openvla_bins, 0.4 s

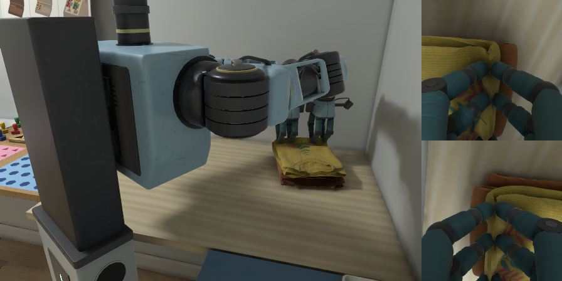R 356 -12 1014, 1 89 46, 3 46 -89, 0, tips 18 -5 132, 19 10 132, -19 11 130, -19 -5 132. L 246 -9 1017, 1 89 46, -3 -46 89, 0, tips 19 6 131, 19 -10 132, -19 -8 131, -19 8 131. Base. Camera 465, -2 -93 -38

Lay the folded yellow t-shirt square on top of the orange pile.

129 127 130 133 132 129 0 128 128 128 128 128 128 128 128 128 128 128 128 129 127 132 132 132 130 0 128 128 128 128 128 128 128 128 128 128 128 128 128 128 128
